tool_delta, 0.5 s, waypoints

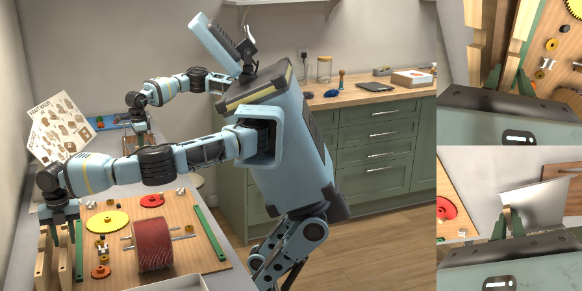R -351 657 1714, 0 100 0, -35 0 94, 14. L -483 711 1103, 0 100 -1, 95 0 30, 36. Base. Camera 1620, -1 36 93, 100 4 0

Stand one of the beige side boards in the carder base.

R500500499500500500487 L499500503500500500467 B500500500
